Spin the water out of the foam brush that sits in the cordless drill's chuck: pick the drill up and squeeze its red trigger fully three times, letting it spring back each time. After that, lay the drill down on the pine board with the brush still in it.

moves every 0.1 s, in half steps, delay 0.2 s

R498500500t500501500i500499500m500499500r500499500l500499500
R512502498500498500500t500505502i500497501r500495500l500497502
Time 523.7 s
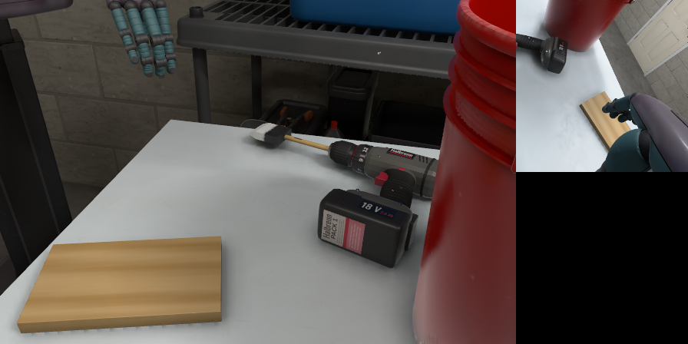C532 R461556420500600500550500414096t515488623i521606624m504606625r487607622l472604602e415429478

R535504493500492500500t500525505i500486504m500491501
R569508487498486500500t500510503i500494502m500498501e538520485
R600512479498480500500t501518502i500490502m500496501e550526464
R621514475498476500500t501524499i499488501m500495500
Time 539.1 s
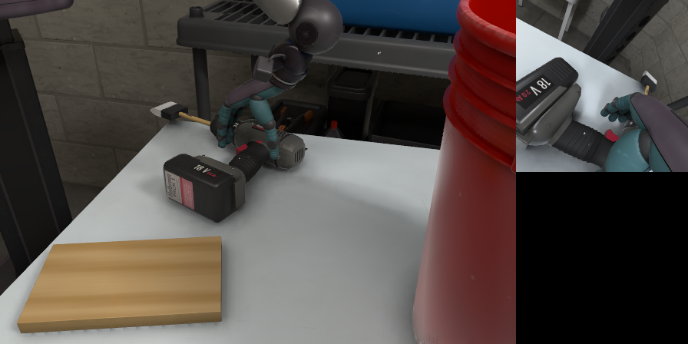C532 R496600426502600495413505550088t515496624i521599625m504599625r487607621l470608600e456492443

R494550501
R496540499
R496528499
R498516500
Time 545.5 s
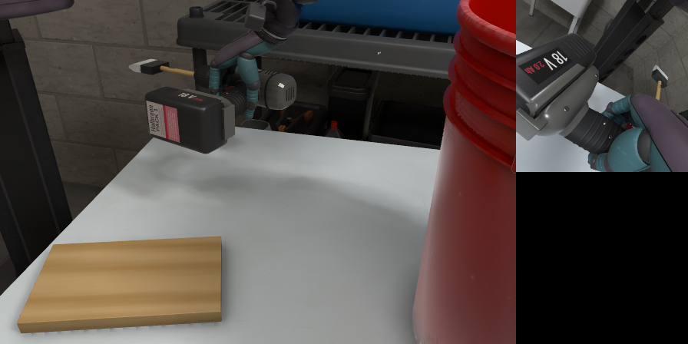C532 R492581426503600495411505545023t516528626i524566625m506565623r486590624l470594607e450473437

Rt493525493r502480497l501482501
Rt488525492m500488492r502481495l501482500
Rt486526491r502481494l502482499
Rt485528491i499486496m500489493r502482494l504483498
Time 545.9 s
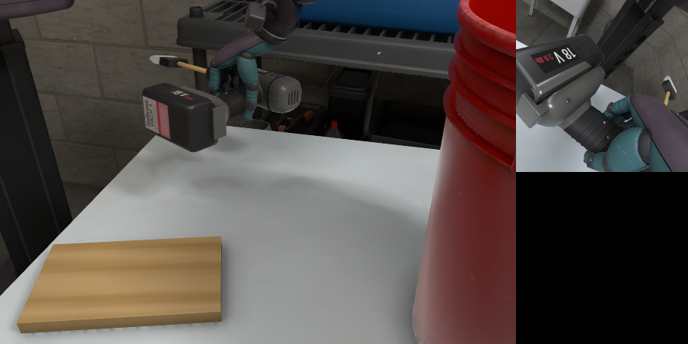C532 R492581426503600495411505545023t517526626i523566625m505563623r485572623l467575611e450473437

Rt485531490i499489497m500491494r503482493
Rt484532489i499489496m500492494r503482493l505487498
hold
hold
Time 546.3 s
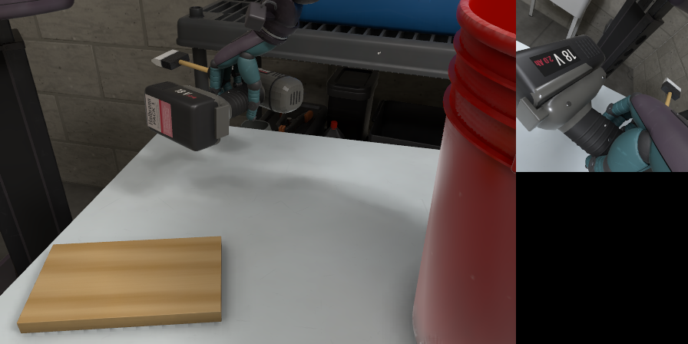C532 R492581426503600494411505545024t514522626i523562624m506561622r485566621l465570611e450473437

hold
hold
hold
hold
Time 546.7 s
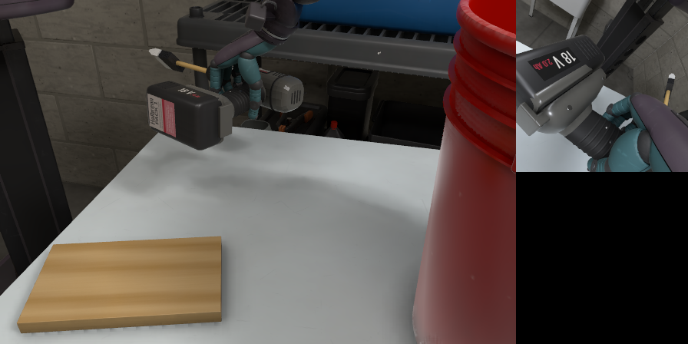C532 R492581426503600494411505545024t511521626i523560623m506560621r485565621l465570611e450473437

hold
hold
hold
hold
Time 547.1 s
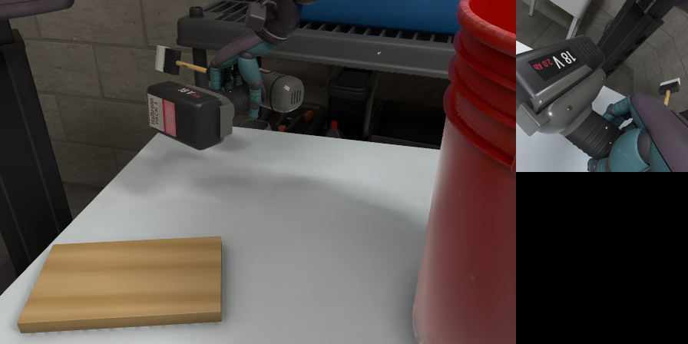C532 R492581426503600494411505545024t511521626i523560623m506560621r485565621l464570611e450473437

hold
hold
hold
hold
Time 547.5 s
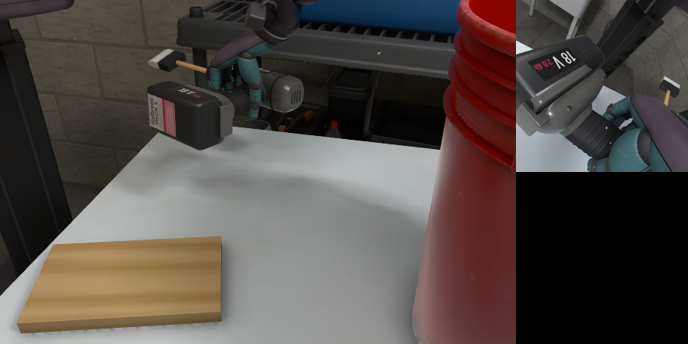C532 R492581426503600494411505545024t511521626i523560623m506560621r484565621l464570611e450473437

hold
hold
hold
hold
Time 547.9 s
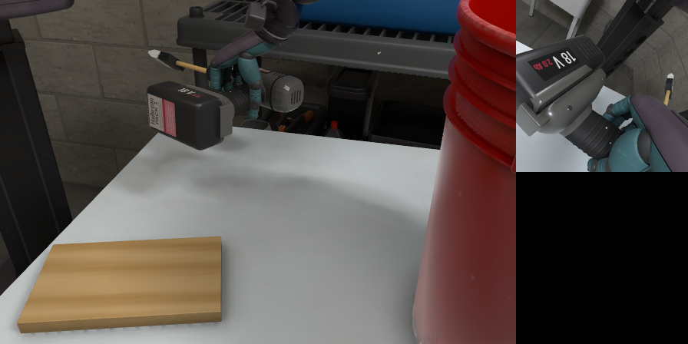C532 R492581426503600494411505545024t511521626i523560623m506560621r484565621l464570611e450473437

hold
hold
hold
hold
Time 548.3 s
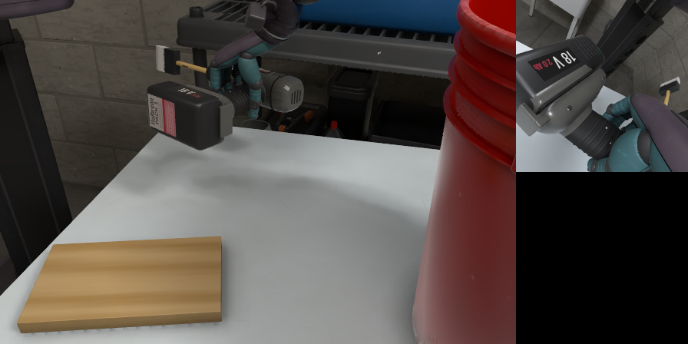C532 R492581426503600494411505545024t511521626i523560623m506560621r484565621l464570611e450473437

hold
hold
hold
hold
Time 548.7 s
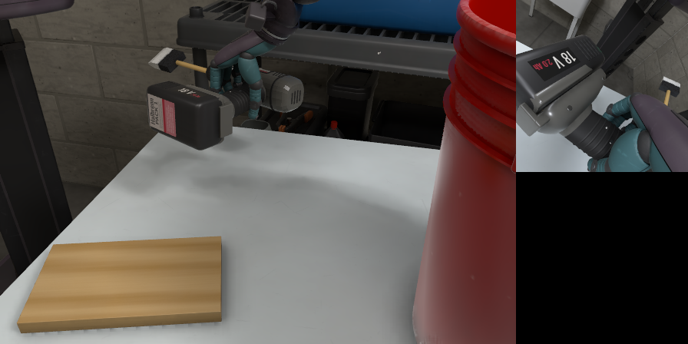C532 R492581426503600494411505545024t511521626i523560623m506560621r484565621l464570611e450473437

hold
hold
hold
hold
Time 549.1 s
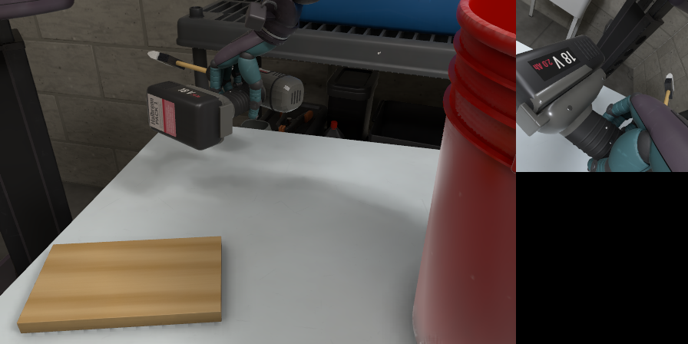C532 R492581426503600494411505545024t510521626i523560623m506560621r484565621l464570611e450473437

hold
hold
hold
hold
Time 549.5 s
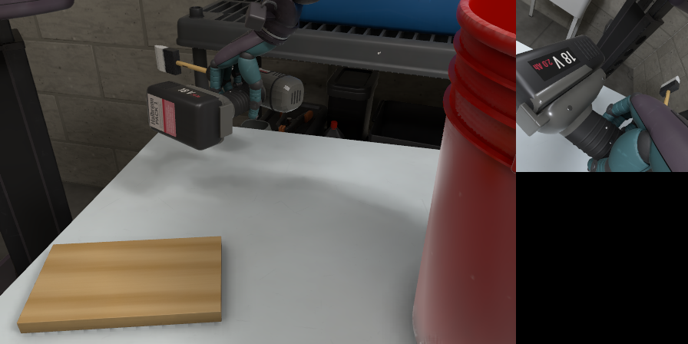C532 R492581426503600494411505545024t510521626i523560623m506560621r484565621l464570611e450473437

hold
hold
hold
hold
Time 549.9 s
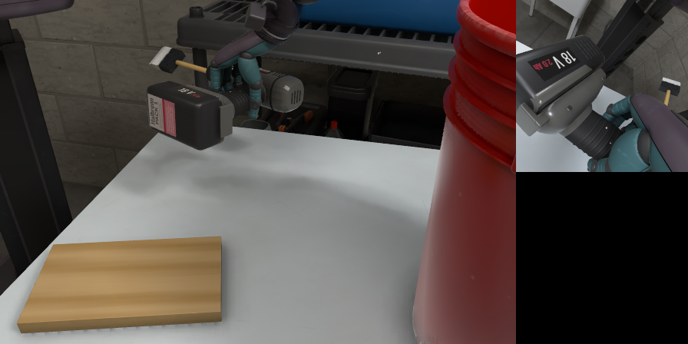C532 R492581426503600494411505545024t510521626i523560623m506560621r484565621l464570611e450473437

hold
hold
hold
hold
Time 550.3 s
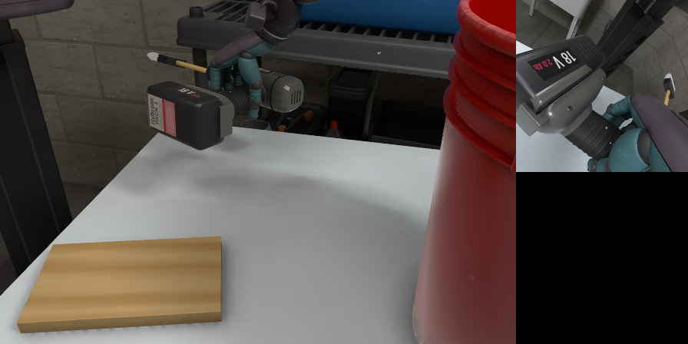C532 R492581426503600494411505545024t510521626i523560623m506560621r484565621l464570611e450473437

hold
hold
hold
hold
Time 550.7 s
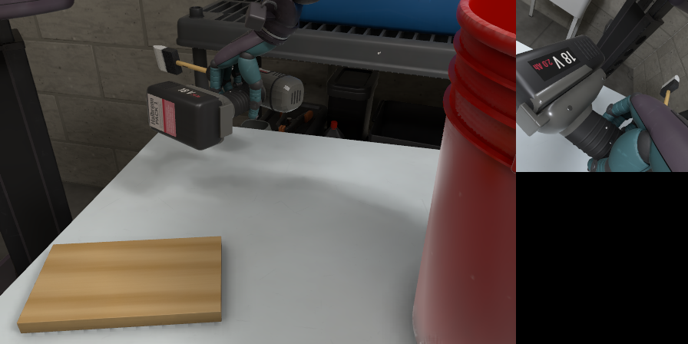C532 R492581426503600494411505545024t510521626i523560623m506560621r484565621l464570611e450473437

hold
hold
Rt503530494r503487495l504491499
Rt505530494i499489496r499513500l502503501
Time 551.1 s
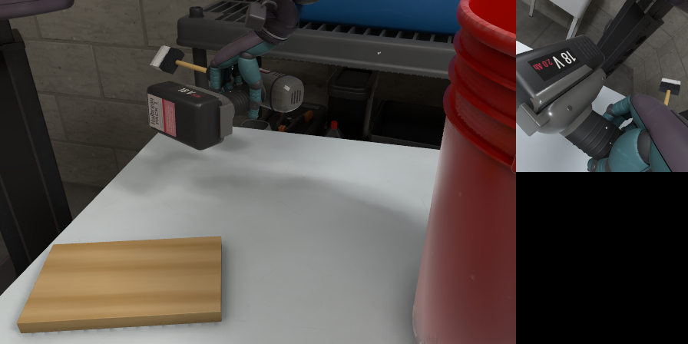C532 R492581426503600494411505545024t510521626i523560623m506560621r484565621l464570611e450473437

Rt505530494i499487495r499519503l499515499
Rt500527494i498485494r500520502l499518497
Rt497525494i497483493m499489493r502520500l501518495
Rt497524494r502521498l500518493
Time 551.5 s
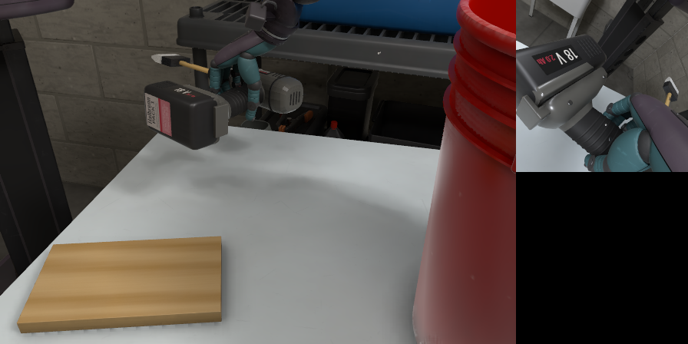C532 R492581426503600494411505545023t515525626i524563624m506563622r483584623l464585610e450473437

Rt501522495r499520496l496513494
R496488501502500502500t506521496r497509498l493506497
Rt511518497r497499500l494500500
hold
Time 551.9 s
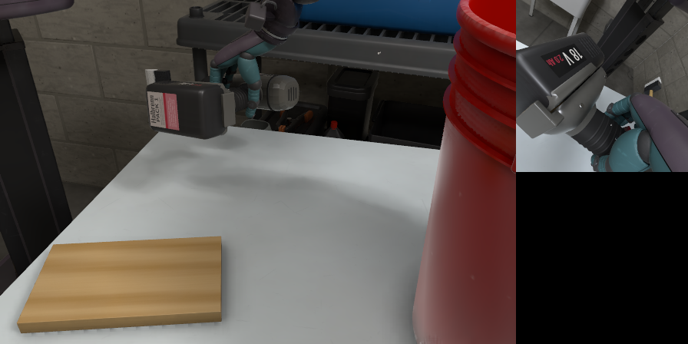C532 R492581426503600494411505545018t508529625i522561623m506563622r484606620l462602603e450473437

hold
hold
hold
hold
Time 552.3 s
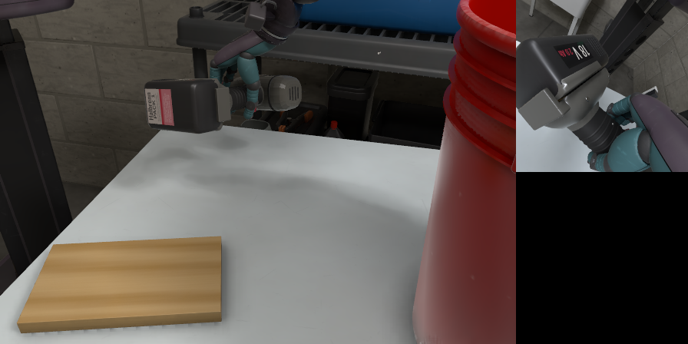C532 R492581426503600495411505545019t515528626i522561622m506562622r482603621l457601604e450473437

hold
hold
hold
hold
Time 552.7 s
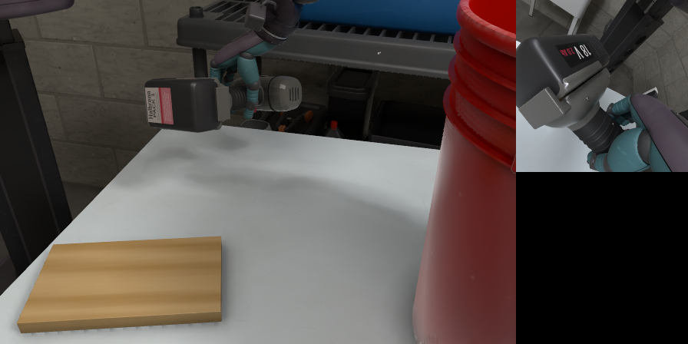C532 R492581426503600495411505545019t514528626i522561622m506562622r482603621l457601604e450473437

Rt502519496r506491500l512495503
Rr505480502l514489505
Rt501519496r502480501l507485506
Rt503519496r499480499l498481505
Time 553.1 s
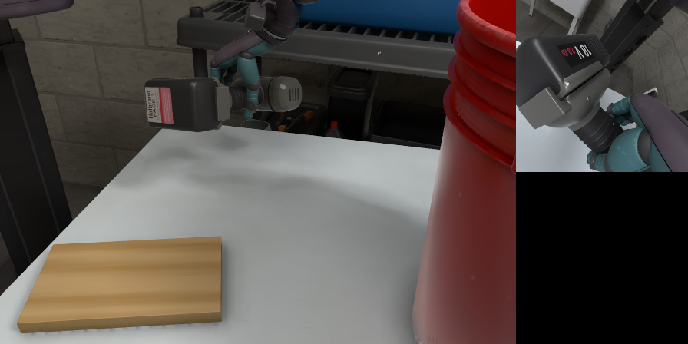C532 R492581426503600495411505545019t513528626i522561622m506562622r486593622l467596607e450473437

Rt505519496r499480498l498481503
Rt505520496r500481497l500481502
Rr501481496l502482500
Rt498521495m500492493r501481495l504482499
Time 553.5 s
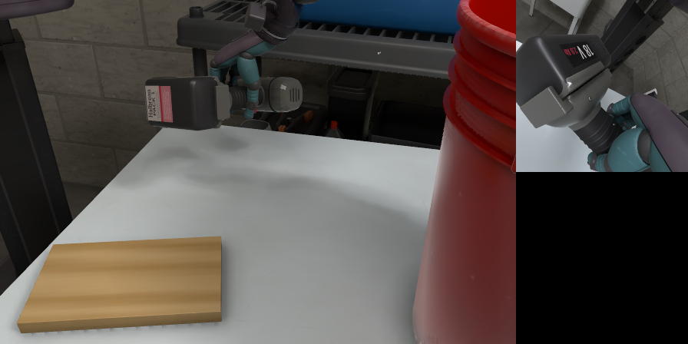C532 R492581426503600495411505545019t516527626i522561622m506561622r485579622l466577611e450473437

Rt493523495m500492494r501482494l505486498
Rt489524493i499486495r502482494l505490499
Rt485526492l505492499
Rt485527492m499494495l506493499
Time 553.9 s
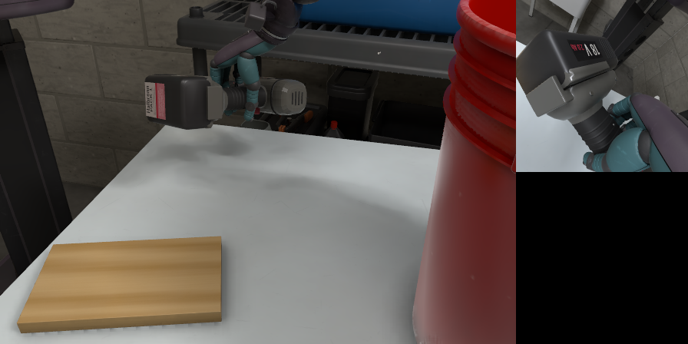C532 R492581426503600495411505545021t519524627i521560622m506559621r484570621l466565612e450473437

hold
hold
hold
hold
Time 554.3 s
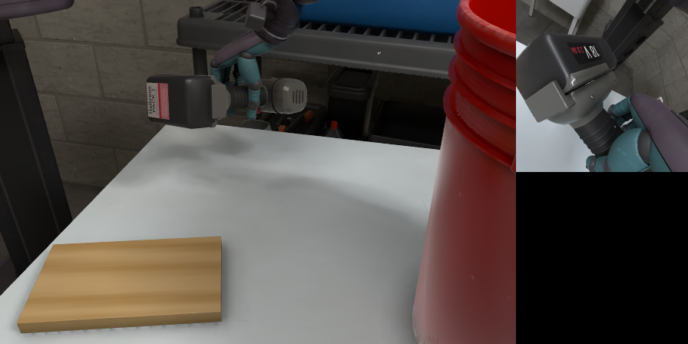C532 R492581426503600495411505545021t513522626i521558622m505559621r484570621l465567612e450473437

hold
hold
hold
hold
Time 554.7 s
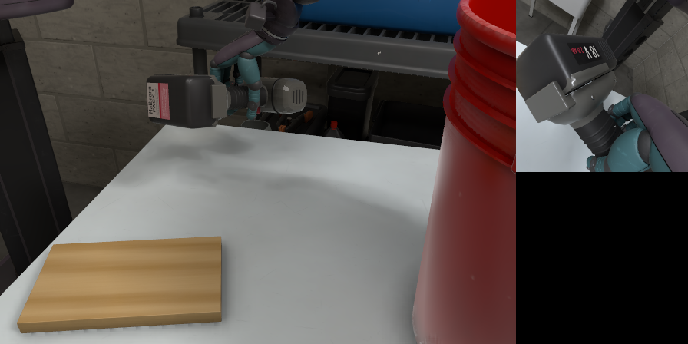C532 R492581426503600495411505545021t513522626i521558622m505559621r484570621l465567612e450473437

hold
hold
hold
hold
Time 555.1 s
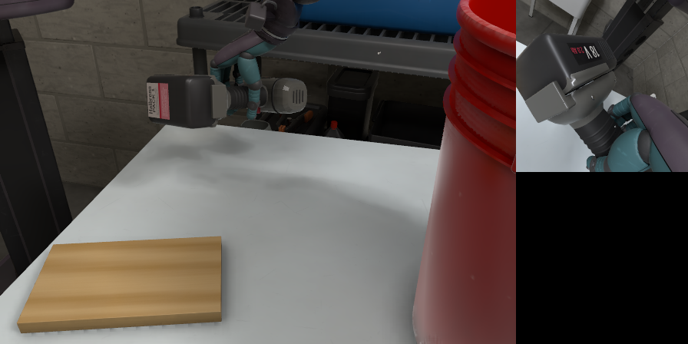C532 R492581426503600495411505545021t513522626i521558622m505559621r484570621l465567612e450473437

hold
hold
hold
hold
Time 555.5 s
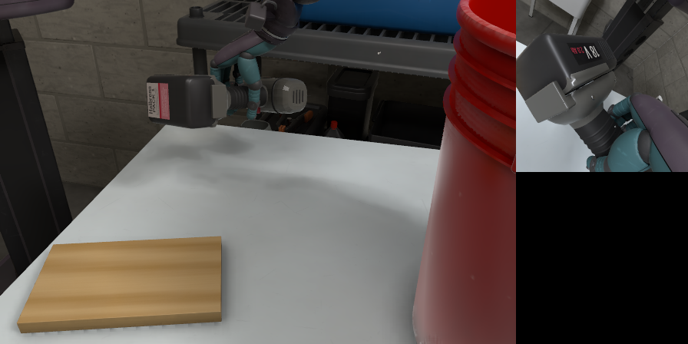C532 R492581426503600495411505545021t513522626i521558622m505559621r484570621l465567612e450473437

hold
hold
hold
hold
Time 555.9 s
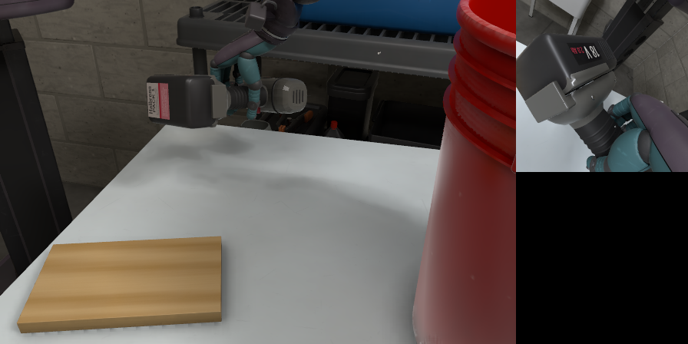C532 R492581426503600495411505545021t513522626i521558622m505559621r484570621l465567612e450473437

hold
Rt500526495r501492497l503499500
Rm500491494r499516501l504506501
Rm500490493r499520502l502516499
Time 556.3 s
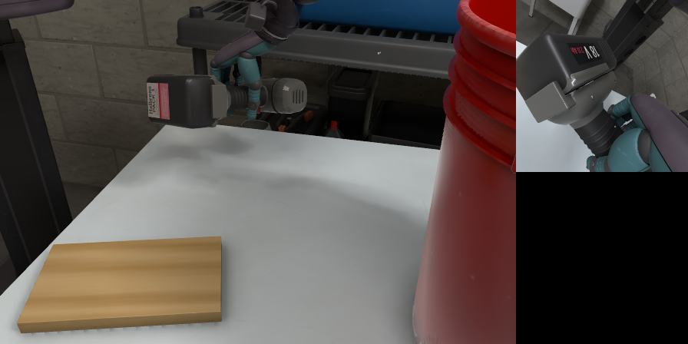C532 R492581426503600495411505545021t513522626i521558622m505559621r484570621l465567612e450473437

Rt498524495r501520500l502519497
Ri499486495m500488492r501520498l505516495
Rt502522496r499517497l506515495
Rt507520496r498508499l499513495
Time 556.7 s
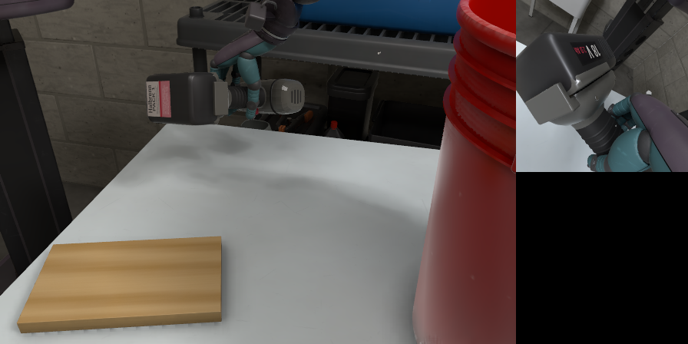C532 R492581426503600495411505545020t510525626i521560622m505561622r484592623l466586610e450473437

Rt512520496r498500500l493509496
Rt513520496l492503498
hold
hold
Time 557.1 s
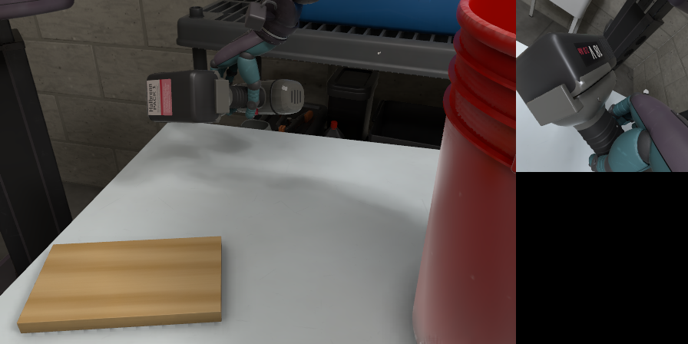C532 R492581426503600495411505545019t514526626i520561622m504561622r482603621l464600605e450473437

hold
hold
hold
hold
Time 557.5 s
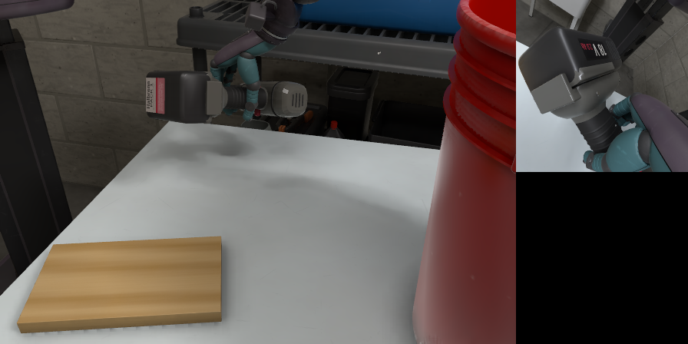C532 R492581426503600495411505545019t519526626i520561622m504560622r482602621l461599605e450473437

hold
Rt495521495r506486501l510492504
Rt492522495r505480502l508485505
Rt490522494r501483502l500482505
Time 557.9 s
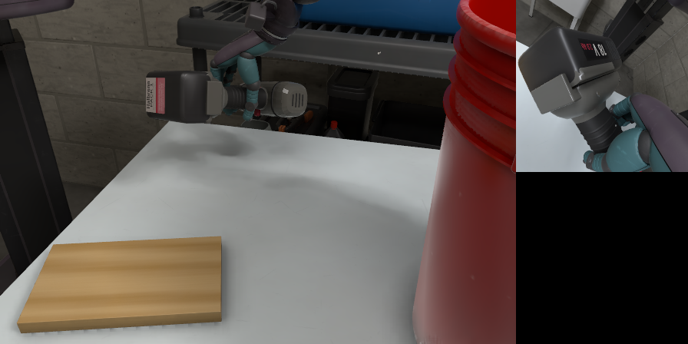C532 R492581426503600495411505545019t519526626i520561622m504560622r482602621l462599605e450473437

Rt495522494r499480498l498481504
Rt504522495m500486491r500480497l500481502
Rt510523495r500481496l502482501
Rt512523495m501487491r500481495l504483499
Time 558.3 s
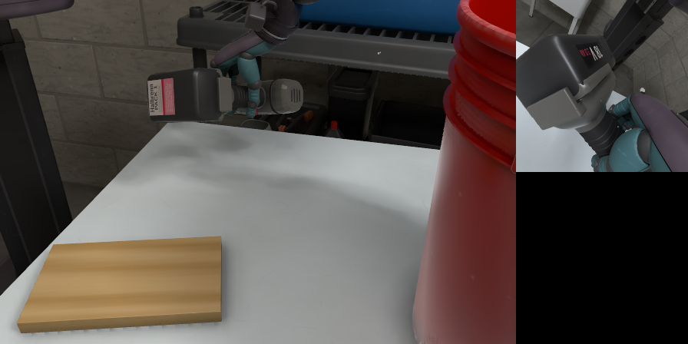C532 R492581426503600495411505545019t508526625i520560622m504561622r485580623l465580611e450473437

Rm502489492r501482494l507484498
Rt499524494i501487495r502482493l510485497
Rt490524494m500492493r503483493l512486496
Rt488524494r503483492
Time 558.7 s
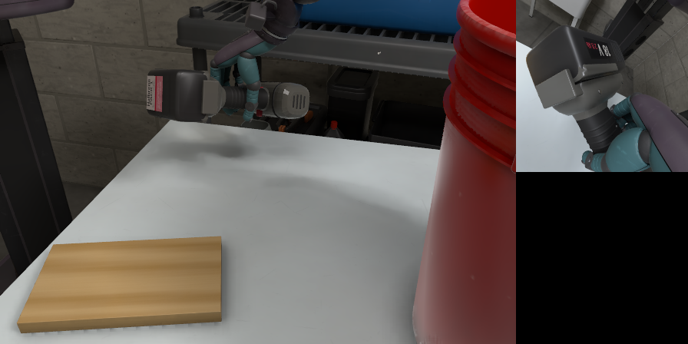C532 R492581426503600495411505545019t524525626i519560622m505558621r485564619l467561611e450473437

hold
hold
Rt490527493r502484491l503500499
R496490501504500499500t486528493l501501499
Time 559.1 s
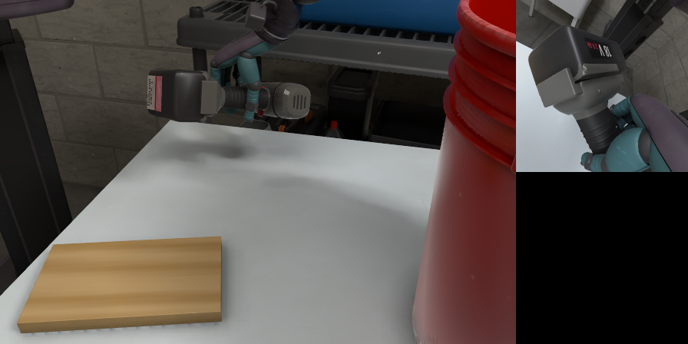C532 R492581426503600495411505545020t521522626i520559622m503557621r487560618l468561611e450473437

Rt486528492l500501499
Rl502497498
Rt491529492r503482491l504494498
Rt493530492
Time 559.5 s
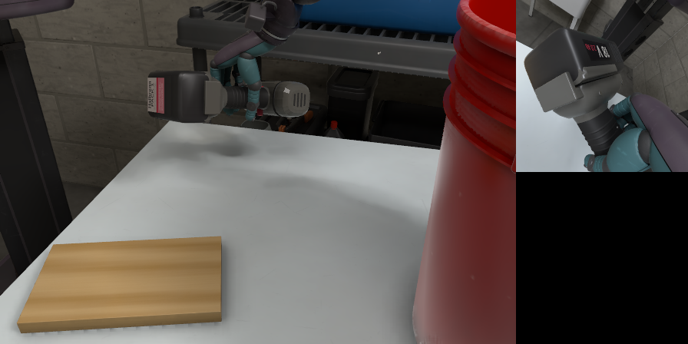C532 R491581426503600495411505545020t514522626i520558622m503558621r486561618l465565610e450473436

hold
hold
hold
hold
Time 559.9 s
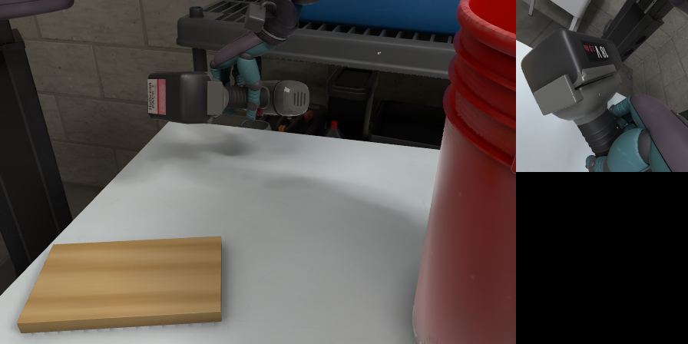C532 R492581426503600495411505545020t514522626i520558622m503558621r487561618l465565609e450473436

hold
hold
hold
hold
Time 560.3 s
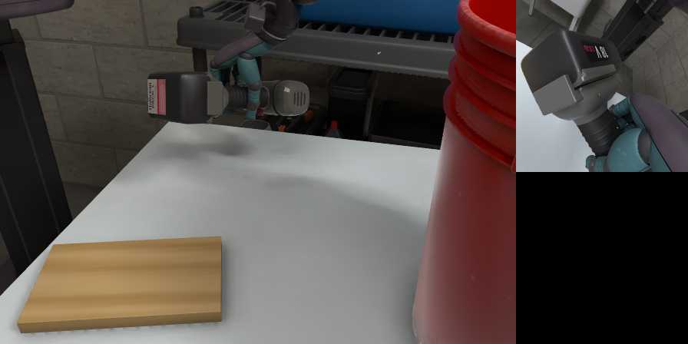C532 R492581426503600495411505545020t514522626i520558622m503558621r487561618l465565609e450473436

hold
hold
hold
hold
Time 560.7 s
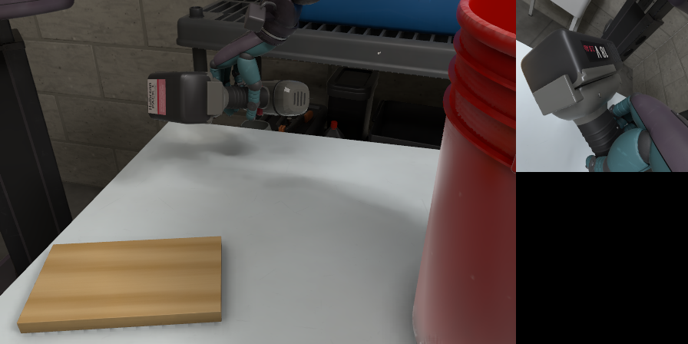C532 R492581426503600495411505545020t514522626i520558622m503558621r487561618l465565609e450473436

hold
hold
hold
hold
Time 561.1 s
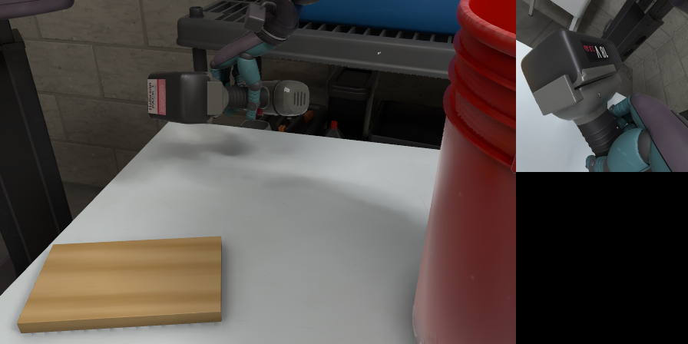C532 R492581426503600495411505545020t514522626i520558622m503558621r487561618l465565609e450473436

Rt500528493r500502499l499509501
Rt499529493r501511500l502509501
Rt497528493r501517503l500518499
Rt497526494i500487495m501490493r502519503l500519497
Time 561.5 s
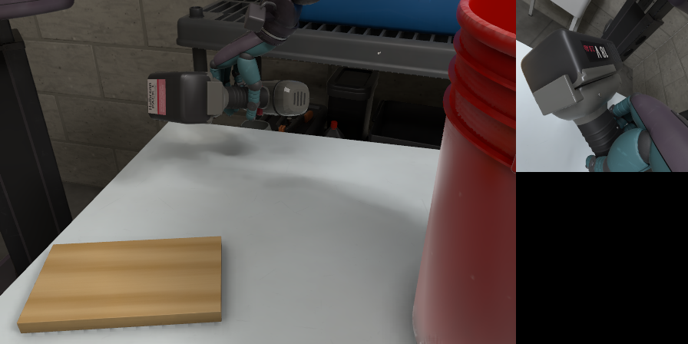C532 R492581426503600495411505545020t514524626i520559622m503558621r487565618l463572610e450473436

Rm501489492r502519501l502518495
Rt505523495m501487491r500519499l497516494
Rt513522496r498517498l494511495
Rt518521496m502486491r498512498l494505498
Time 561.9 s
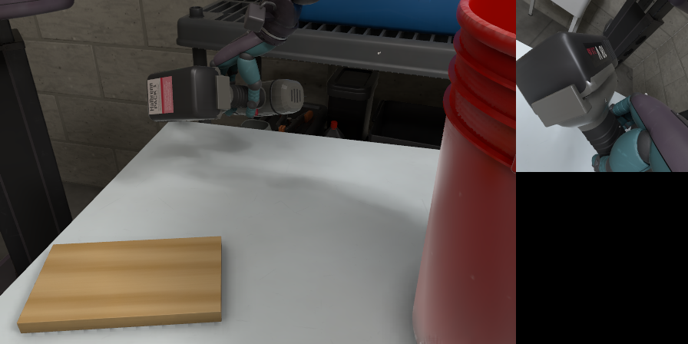C532 R492581426503600495411505545019t507527625i521560622m503562622r489591620l464597605e450473436

R496488503502500502500t517521496l495502498
hold
hold
hold
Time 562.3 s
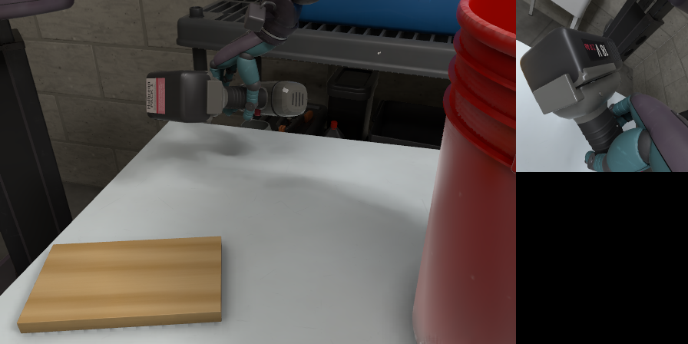C532 R492581426503600495411505545019t522526626i521561622m504559622r487603618l457603602e450473436

hold
hold
hold
R491488485504504501500
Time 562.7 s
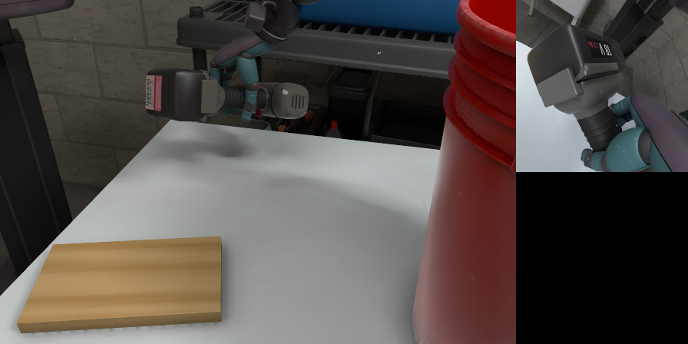C532 R492581427503600495411505545018t523527626i521561622m504559622r487603618l455604601e450473437

R484486470506508501500e489502463
R474484448510514498500e479500435
R466482431514520497500e465498413
R459480412516526497500e454500399
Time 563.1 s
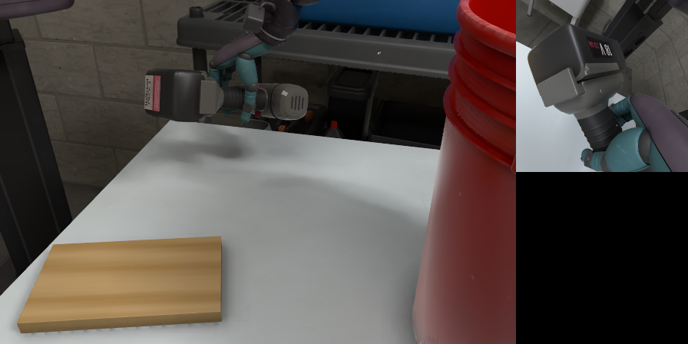C532 R491581424503600496412504547018t523527626i521561622m504559622r487603618l455604601e449473432

R452480401518530497500e447504394
R449482392519532494500e438510388
R446484388519534494500e434516392
R444486389519534492500e430524391
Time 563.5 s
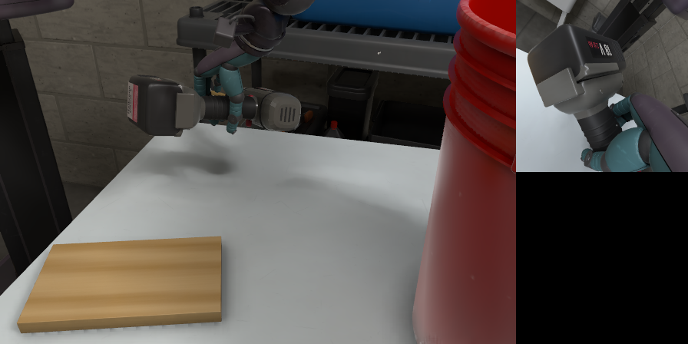C532 R485580411505600503419502559018t523527626i521561622m504559622r487603618l455604601e441473417

R444488389519534492500e421524399
R446492388519534490500e423530409
R444498389519534490500e430538420
R446504388517534491500e437552429
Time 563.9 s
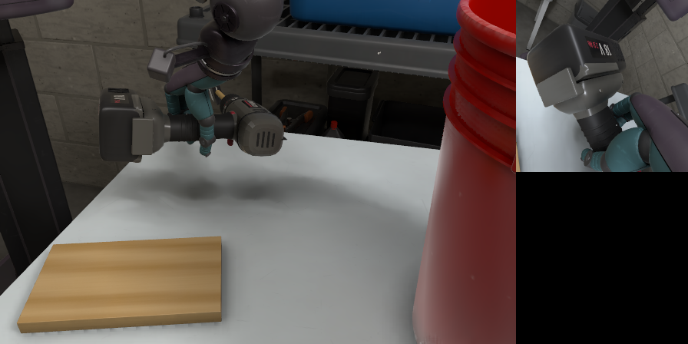C532 R477579393510599511431499573018t523527626i521561622m504559622r487603618l455604601e430476400

R446512390516534489500e435558435
R447522394516534489500e433572438
R448536398516532489500
R452554409514528489500
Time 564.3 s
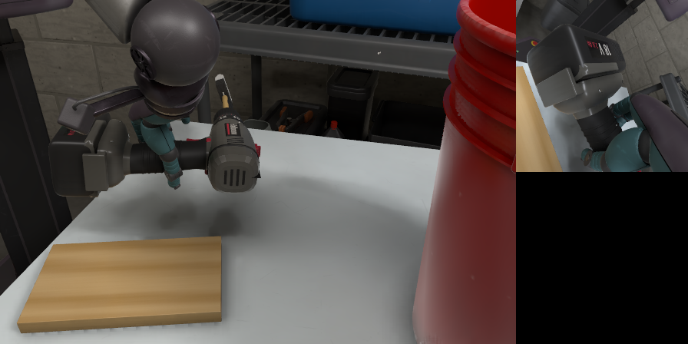C532 R469582374519597517448495585018t524527626i521561622m504559622r487603618l455604601e420484389

R459570424511522492500e452626460
R469574447e460616473
R479572465
R486560480
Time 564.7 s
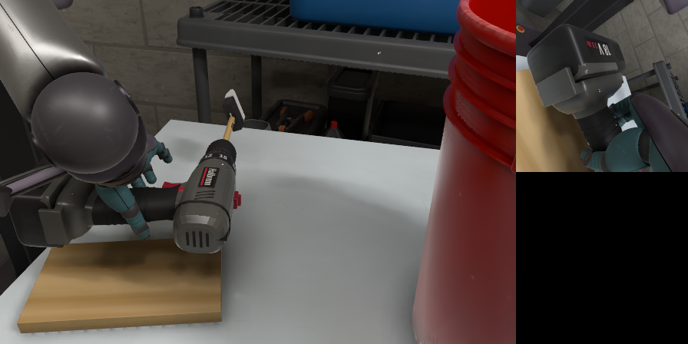C532 R464592362525595520458492591018t524527626i521561622m504559621r487603618l455604601e412502382

R492550491
R496536499
R496524501
R496514501
